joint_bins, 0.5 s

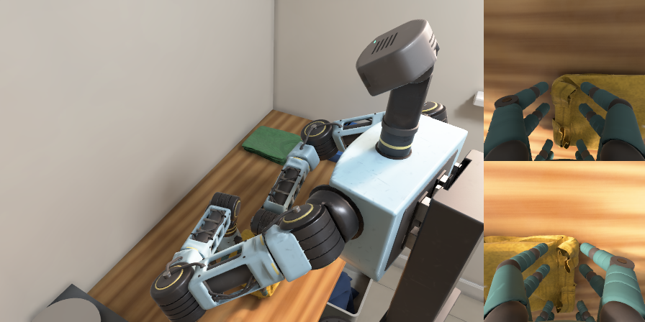R joints 68 -15 -107 86 68 -73 4, 246 170 54, -1 8 -100, -21 97 8, 46, tips 18 -31 131, 19 31 131, -19 31 131, -19 -31 131. L joints 51 52 -80 116 58 -86 166, 370 198 54, -2 8 -100, 21 -97 -8, 45, tips 19 31 131, 19 -31 131, -19 -31 131, -19 31 131. Torso joints 744. Base. Camera -160 620 987, 56 -53 -63, -71 -70 -4

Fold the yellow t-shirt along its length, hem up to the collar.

128 130 129 131 127 130 128 103 128 128 128 128 128 128 128 128 128 128 128 128 128 127 128 128 127 125 129 103 128 128 128 128 128 128 128 128 128 128 128 128 128 128 128 128
